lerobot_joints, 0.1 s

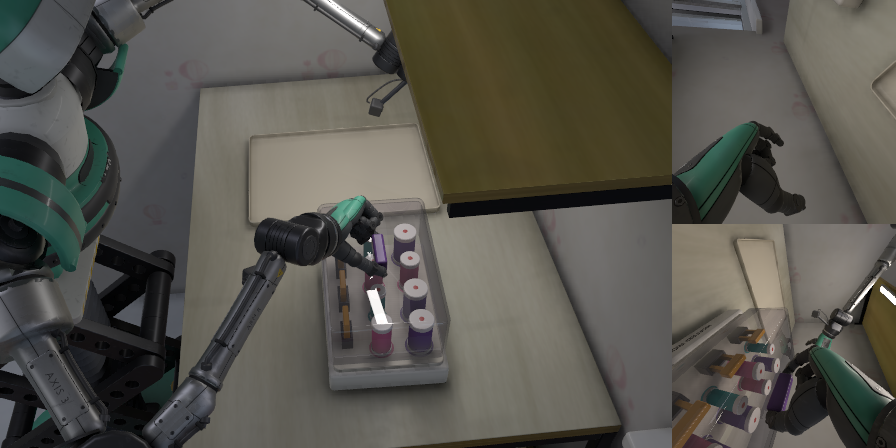R joints 48 53 -47 125 55 -50 -44, 515 -83 169, 70 0 -71, 1 100 1, 37, tips 15 10 124, 15 79 125, 6 45 63, -10 43 56, -22 42 51. L joints 119 29 -146 69 54 3 9, 757 228 154, 72 28 -64, -36 93 0, 53, tips 15 0 124, 15 -93 125, 6 -43 74, -10 -41 66, -21 -39 60. Torso joints 222. Base. Camera 416 -782 946, 4 70 -71, 100 -8 -3
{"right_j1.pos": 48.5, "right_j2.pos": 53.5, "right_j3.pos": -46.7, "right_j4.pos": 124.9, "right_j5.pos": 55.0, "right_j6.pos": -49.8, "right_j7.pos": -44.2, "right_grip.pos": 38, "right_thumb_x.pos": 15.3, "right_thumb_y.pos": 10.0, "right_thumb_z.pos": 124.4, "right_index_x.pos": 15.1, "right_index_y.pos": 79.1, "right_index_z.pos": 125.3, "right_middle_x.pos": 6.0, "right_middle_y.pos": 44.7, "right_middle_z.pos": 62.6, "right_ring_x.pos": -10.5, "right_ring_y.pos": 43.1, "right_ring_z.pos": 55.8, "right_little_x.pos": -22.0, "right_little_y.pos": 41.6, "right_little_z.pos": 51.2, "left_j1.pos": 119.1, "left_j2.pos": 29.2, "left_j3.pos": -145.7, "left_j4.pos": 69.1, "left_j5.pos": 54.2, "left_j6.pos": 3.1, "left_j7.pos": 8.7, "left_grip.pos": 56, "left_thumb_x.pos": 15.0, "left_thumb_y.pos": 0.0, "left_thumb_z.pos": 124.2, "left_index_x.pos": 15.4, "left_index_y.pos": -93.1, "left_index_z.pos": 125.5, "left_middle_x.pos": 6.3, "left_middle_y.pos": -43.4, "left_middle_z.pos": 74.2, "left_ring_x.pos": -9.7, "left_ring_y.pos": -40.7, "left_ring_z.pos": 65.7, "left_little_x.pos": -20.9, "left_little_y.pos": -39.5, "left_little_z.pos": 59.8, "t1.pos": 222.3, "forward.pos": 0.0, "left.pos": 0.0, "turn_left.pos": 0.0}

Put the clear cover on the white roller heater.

{"right_j1.pos": 48.4, "right_j2.pos": 53.4, "right_j3.pos": -46.7, "right_j4.pos": 124.9, "right_j5.pos": 54.9, "right_j6.pos": -49.8, "right_j7.pos": -44.3, "right_grip.pos": 22, "right_thumb_x.pos": 15.0, "right_thumb_y.pos": 32.0, "right_thumb_z.pos": 121.4, "right_index_x.pos": 17.0, "right_index_y.pos": 58.0, "right_index_z.pos": 121.3, "right_middle_x.pos": 6.0, "right_middle_y.pos": 44.8, "right_middle_z.pos": 62.6, "right_ring_x.pos": -10.7, "right_ring_y.pos": 43.5, "right_ring_z.pos": 55.5, "right_little_x.pos": -21.3, "right_little_y.pos": 40.8, "right_little_z.pos": 51.4, "left_j1.pos": 119.1, "left_j2.pos": 29.3, "left_j3.pos": -145.6, "left_j4.pos": 69.2, "left_j5.pos": 54.2, "left_j6.pos": 3.1, "left_j7.pos": 8.6, "left_grip.pos": 55, "left_thumb_x.pos": 15.0, "left_thumb_y.pos": -0.4, "left_thumb_z.pos": 124.2, "left_index_x.pos": 15.5, "left_index_y.pos": -92.7, "left_index_z.pos": 125.4, "left_middle_x.pos": 6.3, "left_middle_y.pos": -43.4, "left_middle_z.pos": 74.3, "left_ring_x.pos": -9.8, "left_ring_y.pos": -40.8, "left_ring_z.pos": 65.2, "left_little_x.pos": -20.7, "left_little_y.pos": -39.5, "left_little_z.pos": 60.0, "t1.pos": 222.3, "forward.pos": 0.0, "left.pos": 0.0, "turn_left.pos": 0.0}
